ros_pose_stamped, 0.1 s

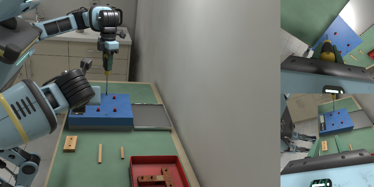R 414 -264 1040, 1 82 -57, 100 0 2, 48. L 497 94 1026, 1 0 -100, 43 -90 0, 33. Base. Camera 468 -926 1393, 17 88 -43, 99 -14 9
right_pose: {position: {x: 0.4137, y: -0.2636, z: 1.0398}, orientation: {x: -0.623, y: -0.629, z: -0.334, w: 0.323}}
right_gripper: {position: 0.0484}
left_pose: {position: {x: 0.4972, y: 0.0935, z: 1.0258}, orientation: {x: 0.975, y: 0.221, z: 0.003, w: 0.001}}
left_gripper: {position: 0.0327}
base: {forward: 0.0000, left: 0.0000, turn_left: 0.000}

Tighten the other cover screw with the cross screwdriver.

right_pose: {position: {x: 0.4139, y: -0.2637, z: 1.0396}, orientation: {x: -0.623, y: -0.629, z: -0.333, w: 0.323}}
left_pose: {position: {x: 0.4974, y: 0.0937, z: 1.0258}, orientation: {x: 0.968, y: 0.251, z: 0.003, w: 0.002}}
left_gripper: {position: 0.0003}
base: {forward: 0.0001, left: -0.0001, turn_left: 0.000}
